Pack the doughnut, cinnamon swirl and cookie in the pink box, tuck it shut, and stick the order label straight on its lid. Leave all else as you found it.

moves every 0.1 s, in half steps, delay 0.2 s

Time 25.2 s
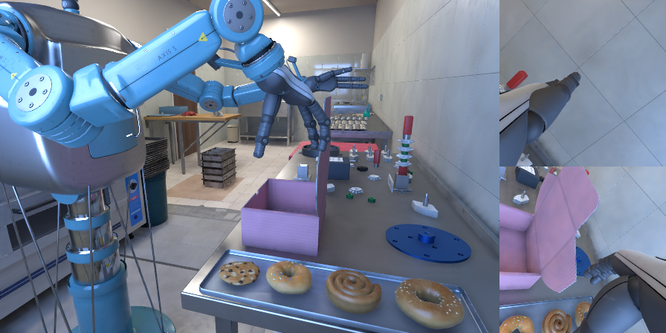C515 R518529377500600500588500547096t515486622i521608623m504608624e434510359 L572499488532498405405493469030t556396574i527356597m504347602e464511542

R500540500e504548494 L502540499e503550503
R500540500e506548494 L500540500e504550505
R500544500e506548494 L500546500e503554503
R500542500e506548494 L500542500e504552505
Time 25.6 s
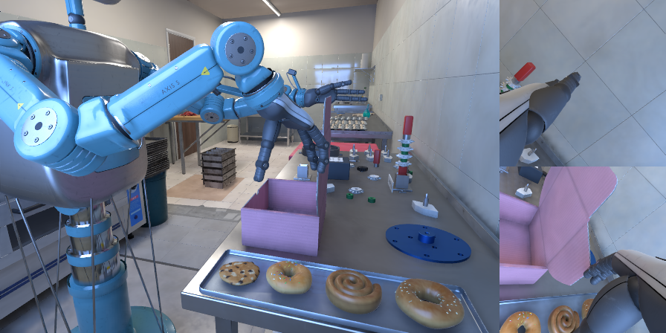C515 R518539377500600500588500547096t515486622i521608623m504608624e434521358 L572509488532498405405493469030t556396574i527356597m504347602e465522542

R500542500e506548494 L500542500e504550505
R500540500e506548494 L500540500e504550505
R500540500501500502500e508548493 L500538500e504550505
R500542500e508548493 L500540500e504552505
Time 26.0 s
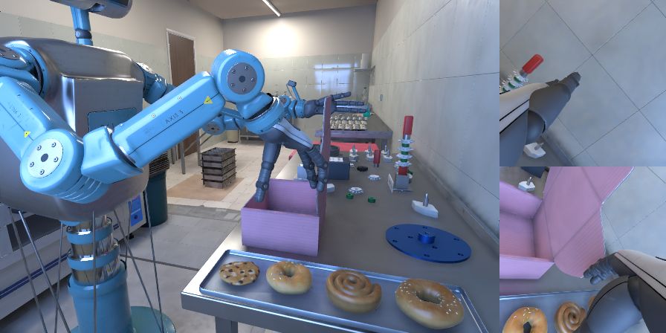C515 R518548377500600500588500547096t515486622i521608623m504608624e435531357 L572518488532498405405493469030t556396574i527356597m504347602e465533543

R500544500e506550492 L500544500e504552505
R500544500e506550492 L500546500e503552503
R500540500e506548492 L500540500e506550504
R500540500e506548492 L500538500e505552503
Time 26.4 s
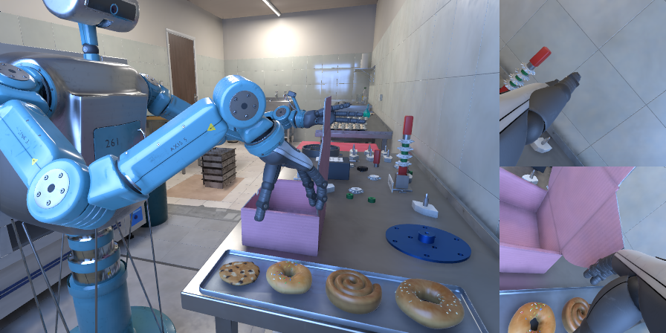C515 R518557377499600501588500547096t515486622i521608623m504608624e436542355 L572527488532498405405493469030t556396574i527356597m504347602e466544545

R500538500e506548492 L500538500e505552503
R500538500e508548491 L499538498e505552503
R500538500e507548489 L500538500e505552503
R500540500e505550490 L498540501e505556503
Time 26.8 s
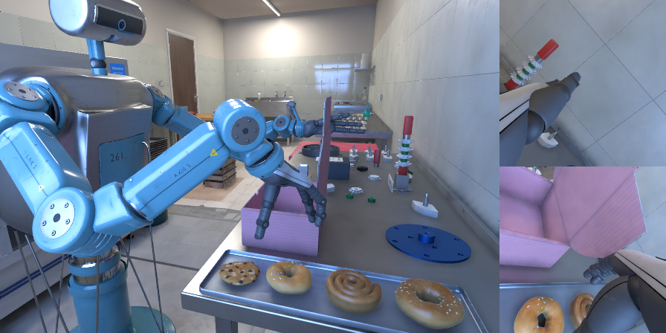C515 R518565377500600501588500547096t515486622i521608623m504608624e438552354 L572535488532498405405493469030t556396574i527356597m504347602e467555545

R500536500499500498500e507548489 L498536501e504556501
R500528500e509544489 L498526501e507552502
R498514501e508528491 L498514501e506538498
Re504510494 L498502501e503520495
